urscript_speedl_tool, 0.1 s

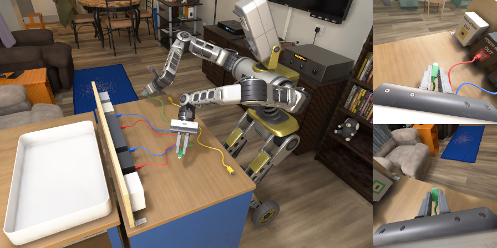R -220 667 1209, -63 64 44, 57 0 82, 16. L -12 658 721, -14 65 -75, -98 0 19, 16. Base. Camera 1543, 1 59 81, 100 -1 0

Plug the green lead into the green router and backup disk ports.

speedl(in_tool([0.065, -0.151, 0.048, 1.04, -0.02, -0.84]), a=5) # right
rq_move(255) # right
speedl(in_tool([-0.032, 0.263, -0.029, -1.00, -0.01, 0.84]), a=5) # left
rq_move(255) # left
set_base([0.000, 0.000, 0.00])
